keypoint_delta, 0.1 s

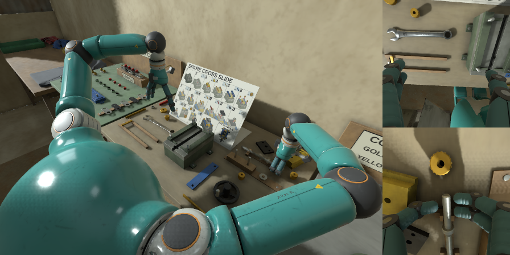R 366 602 522, 4 100 5, -70 6 -72, 22, tips 0 -21 130, 12 18 131, -12 18 131. L -122 411 717, 0 100 -1, 73 0 -69, 126, tips 0 75 145, 12 -74 147, -12 -74 147. Base. Camera 1453, 1 61 79, 100 -2 0

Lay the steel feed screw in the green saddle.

R500499500496501496504501505t500505500i500496500m500496500 L500500500 B500500500
